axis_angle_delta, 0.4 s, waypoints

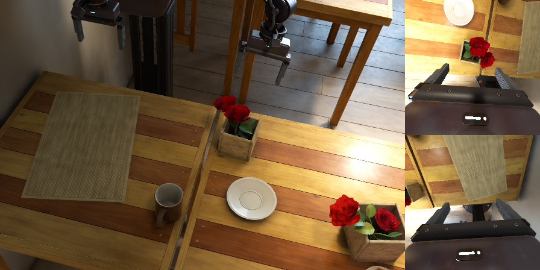R 442 40 1137, 0 0 -100, 0 -100 0, 110. L 391 485 1084, 18 -10 -98, 4 -99 11, 110. Camera 1345 498 1892, -65 -11 -76, -23 97 6

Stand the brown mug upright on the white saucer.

right position: 0.0 0.0 0.0; rotation: 0.57 -0.82 -0.02 0.1
left position: 2.1 2.6 -1.3; rotation: -0.52 -0.85 0.00 11.5
